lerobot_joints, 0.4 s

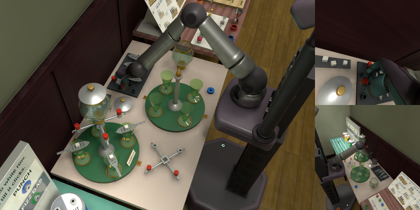R joints 6 58 24 90 82 -32 -71, 653 65 92, 0 0 -100, 94 -34 0, 13, tips 15 31 125, 24 60 126, 6 58 126, -10 40 60, -21 40 55. Torso joints 712. Base. Camera 53 916 1335, 25 -53 -81, -89 -45 2
{"j1.pos": 6.3, "j2.pos": 58.0, "j3.pos": 23.8, "j4.pos": 90.1, "j5.pos": 81.7, "j6.pos": -32.2, "j7.pos": -71.3, "grip.pos": 14, "thumb_x.pos": 15.3, "thumb_y.pos": 30.9, "thumb_z.pos": 124.7, "index_x.pos": 23.6, "index_y.pos": 59.6, "index_z.pos": 125.5, "middle_x.pos": 5.7, "middle_y.pos": 58.5, "middle_z.pos": 125.9, "ring_x.pos": -9.9, "ring_y.pos": 39.8, "ring_z.pos": 60.4, "little_x.pos": -21.2, "little_y.pos": 39.6, "little_z.pos": 54.8, "t1.pos": 712.0, "forward.pos": 0.0, "left.pos": 0.0, "turn_left.pos": 0.0}

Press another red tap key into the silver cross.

{"j1.pos": 1.3, "j2.pos": 46.7, "j3.pos": 27.6, "j4.pos": 109.0, "j5.pos": 78.5, "j6.pos": -39.4, "j7.pos": -55.7, "grip.pos": 0, "thumb_x.pos": 15.3, "thumb_y.pos": 43.9, "thumb_z.pos": 120.7, "index_x.pos": 22.6, "index_y.pos": 53.6, "index_z.pos": 123.5, "middle_x.pos": 5.7, "middle_y.pos": 51.5, "middle_z.pos": 122.9, "ring_x.pos": -9.9, "ring_y.pos": 40.8, "ring_z.pos": 57.4, "little_x.pos": -21.4, "little_y.pos": 40.9, "little_z.pos": 51.6, "t1.pos": 712.4, "forward.pos": 0.0, "left.pos": 0.0, "turn_left.pos": 0.0}
